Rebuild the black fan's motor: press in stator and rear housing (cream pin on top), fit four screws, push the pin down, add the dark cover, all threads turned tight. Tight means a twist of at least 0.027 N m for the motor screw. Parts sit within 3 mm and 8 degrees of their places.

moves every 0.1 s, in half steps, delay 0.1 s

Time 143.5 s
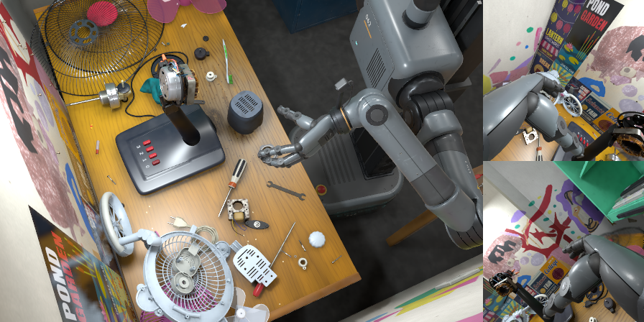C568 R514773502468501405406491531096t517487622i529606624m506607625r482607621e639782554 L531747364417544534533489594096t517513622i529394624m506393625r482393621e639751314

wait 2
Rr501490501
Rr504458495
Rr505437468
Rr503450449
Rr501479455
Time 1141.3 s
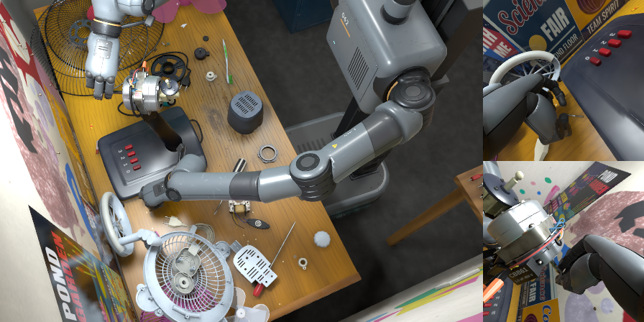C568 R432746390475595479497478402001t517536623i524554624m506553624r486543556e503735481 L455843354501600500596499529004t517468608i525439609m506456575r487460567e552750340

hold
hold
hold
L502506497500504500500
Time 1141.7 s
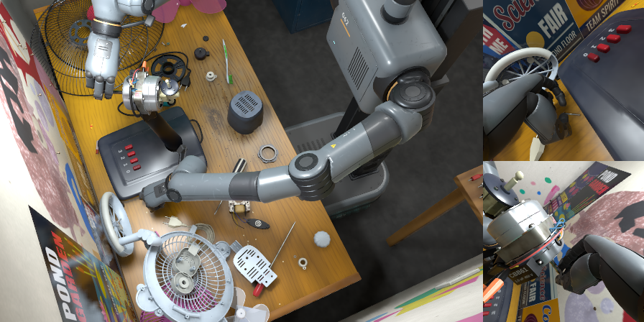C568 R432746390475595479497478402001t517536623i524554624m506553624r486543556e503735481 L456844354501600499596499529004t517468608i525439609m506456575r487460567e552750341

L503512495501506503500
L502516497501504503500
L501514498500502500500
L502510501
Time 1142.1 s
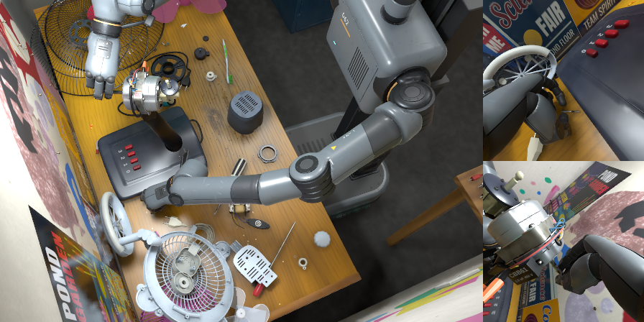C568 R432746390475595479497478402001t517536623i524554624m506553624r486543556e503735481 L456847353501600500597499526004t517468608i525439609m506456575r487460567e552753340

hold
L500500500
hold
Lt500501500
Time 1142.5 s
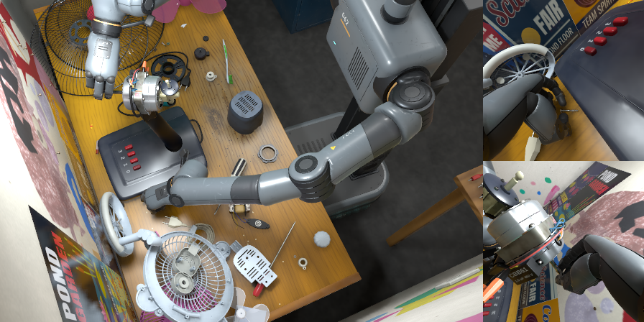C568 R432746390475595479497478402001t517536623i524554624m506553624r486543556e503735481 L456848353501600500597499526004t517468608i525439609m506456575r487460567e552753340

L500502500
L500504500
hold
hold
Lt500495500i500505500
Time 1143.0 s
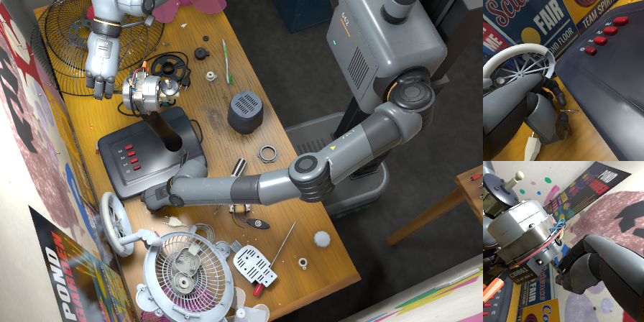C568 R432746390475595479497478402001t517536623i524554624m506553624r486543556e503735481 L456848353501600500597499526005t517469607i525439609m506456575r487460567e552753340

hold
Li500505500
Lt500497500i500505500
Li500505500
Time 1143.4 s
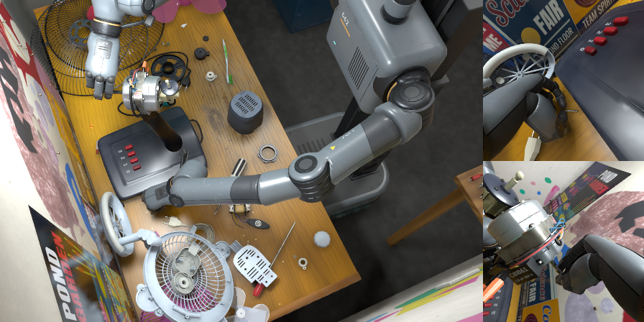C568 R432746390475595479497478402001t517536623i524554624m506553624r486543556e503735481 L456848353501600500597500526000t517464607i525445609m506456575r487460567e552753340

Lt500497500i500504500
Lt500497500
Lt500500501i500500501
Lt500500499i500502499m500500499r500500499
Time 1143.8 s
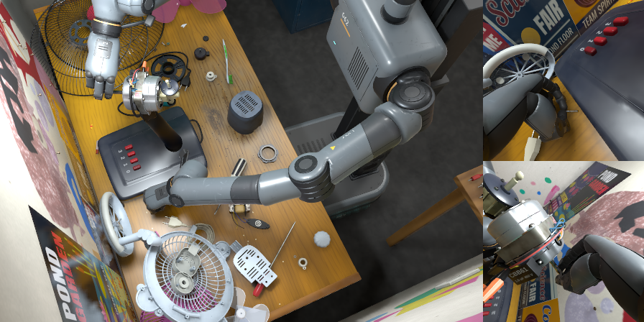C568 R432746390475595479497478402001t517536623i524554624m506553624r486543556e503735481 L456848353501600500597500526000t517462607i524449609m506456575r487460567e552753340

Lt501498499i500503498m500500497r500500497
hold
Li500503499m500500497r500500497
Lm500500497r500500497
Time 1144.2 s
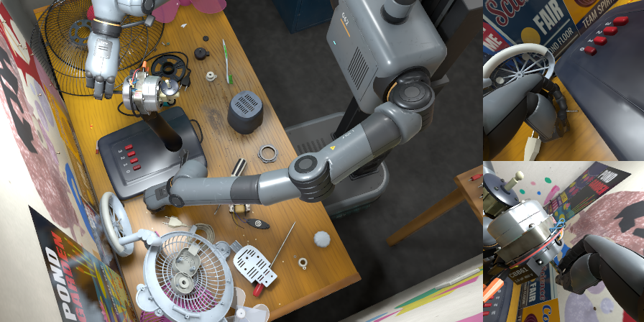C568 R432746390475595479497478402001t517536623i524554624m506553624r486543556e503735481 L456848353501600500597499526000t517462607i524449608m506456572r487460564e552753341

Lm500500497r500500497
Lm500500497r500500497
hold
L502498501m500500497r500499498
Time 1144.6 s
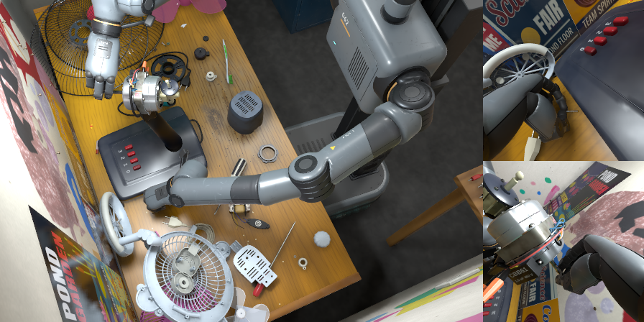C568 R432746390475595479497478402001t517536623i524554624m506553624r486543556e503735481 L456848353501600500597499526000t517462607i524450608m506456568r487460560e552753341

L502494501
L501488498t501497499m500499498r500499499
L499482497
L500478500
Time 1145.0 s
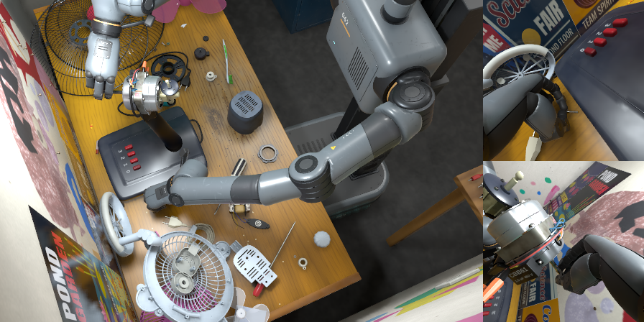C568 R432746390475595479497478402001t517536623i524554624m506553624r486543556e503735481 L456846353501600499597499526000t518461607i524450609m506455566r487459559e552751340

L501470503
L500460500
L500466500
L500482500t500497499i500504498r500499499
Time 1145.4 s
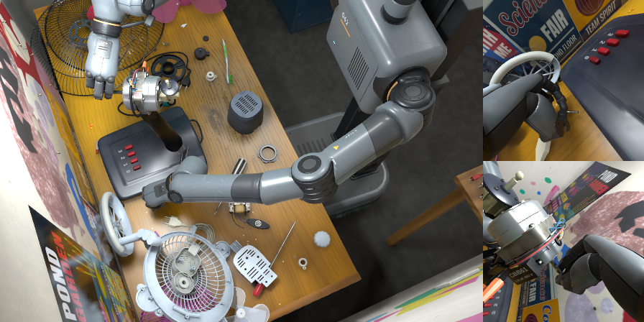C568 R432746390475595479497478402001t517536623i524554624m506553624r486543556e503735481 L456840353501600499597500526000t518461607i524450609m506455565r487459559e553747338

hold
hold
hold
R501498494498492499500 L503482495
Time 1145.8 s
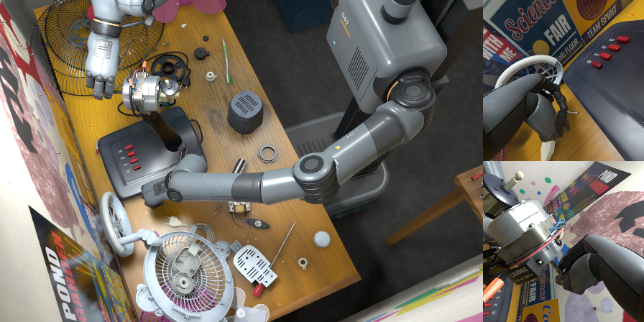C568 R432746390475595479497478402001t517536623i524554624m506553624r486543556e503735481 L456838353501600499597499526000t517461607i524450609m506455565r487458558e553747338

R500498488498482499500 L504462486503500499500
R500498484498476499500 L505440480515492490500
R500498484498476499500 L508428479530482478500
R502498485498476499500 L512424488542476469500
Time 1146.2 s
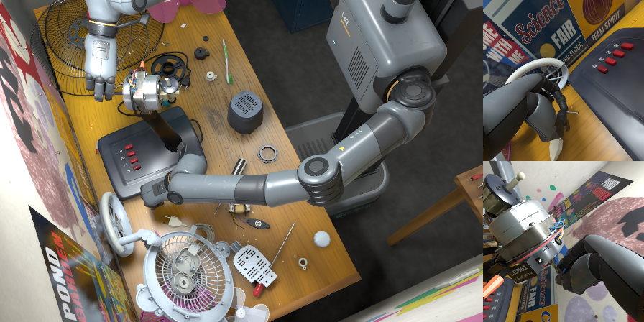C568 R432746388479594475510477403001t517536623i524554624m506553624r486543556e504733472 L457829351506600507595493530000t517461607i524450609m506455565r487458558e557743334

R504498486498478499500 L518426501550474465500
R503498490498486499500 L522430514552474464500
L524432519552474464500
L528436524552474464500
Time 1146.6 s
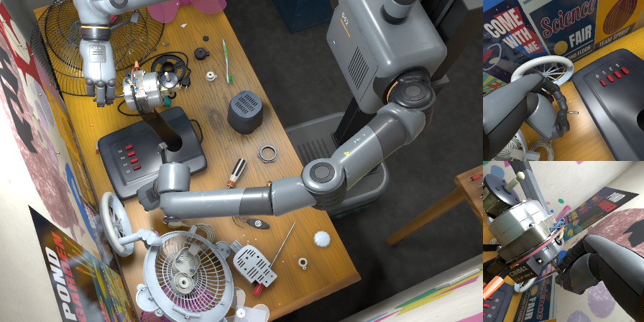C568 R433746385482594471522475406001t517536623i524554624m506553624r486543556e508727462 L461813353525586544581457539000t517461607i524450609m506455565r487458558e556745334

R503498499 L527438528553474462500
L526440530553474462500
L528442531553474462500
L528444531552474464500
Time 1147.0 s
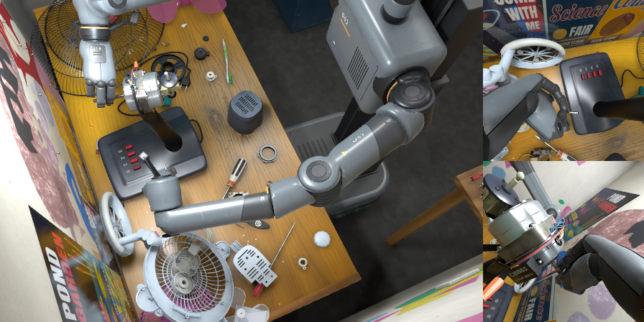C568 R433746385482594471522475406001t516536623i524554624m506553624r486543556e508728462 L467798360532554578557424529000t517461607i524450609m506455565r487458558e555747336

L527448533552474464500
L524450533553474462500
L524450533553476462500e516518482
L521450534553476462500e526522476
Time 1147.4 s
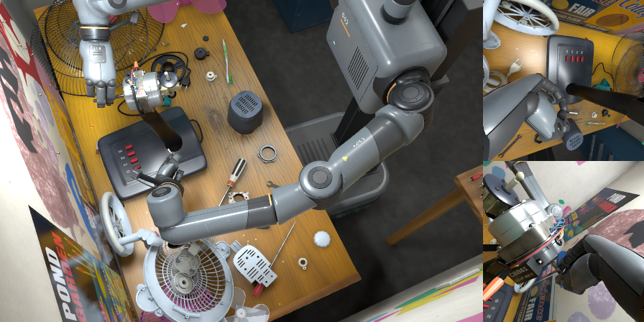C568 R433746385482594471522475406001t516536623i524554624m506553624r486543556e508728462 L472785368524512596529404504000t517461607i524450609m506455565r487458558e558752333

L520454533553476462500
L516456531553476462500
L512458531552476461500
L508458529552476461500
